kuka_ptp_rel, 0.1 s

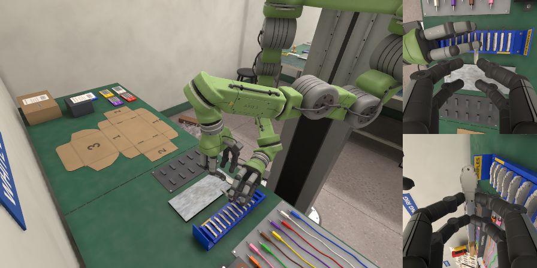R joints -41 -29 37 87 113 37 53, 534 48 97, 95 24 -21, -22 0 -98, 10, tips 18 -13 146, 18 13 146, -18 6 143, -18 -6 143. L joints -27 34 60 10 101 164 -50, 542 -13 179, -17 17 -97, 98 0 -18, 18, tips 19 17 147, 18 -17 146, -18 -17 146, -18 16 146. Torso joints 665. Base. Camera 897 277 636, -55 -60 -59, -75 66 2

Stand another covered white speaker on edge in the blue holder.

R: PTP_REL {A1 -0.08, A2 -0.11, A3 0.19, A4 -1.51, A5 -1.82, A6 -0.84, A7 2.60}
R: GRIP(0.0)
L: PTP_REL {A1 -0.32, A2 0.18, A3 -5.01, A4 3.28, A5 3.27, A6 -3.99, A7 4.28}
SET_torso({t1 7.7})
